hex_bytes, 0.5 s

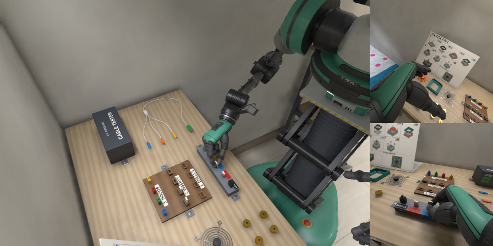R 96 703 483, 11 82 -56, -90 -15 -40, 0, tips 20 53 119, 15 66 127, 7 45 63, -10 43 56, -22 41 51. L 307 454 218, -77 60 24, 26 -4 96, 96, tips 15 12 123, 21 -106 124, 4 -106 125, -13 -107 122, -28 -104 102. Base. Camera 737, -2 73 69, 100 2 0

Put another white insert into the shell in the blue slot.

85F7F982C87C6C880CCE37D36738307FD8B57EF8017F384D8017EA8398087E4834800800800800800800000800800800800800800800800800800800800800800800800800800
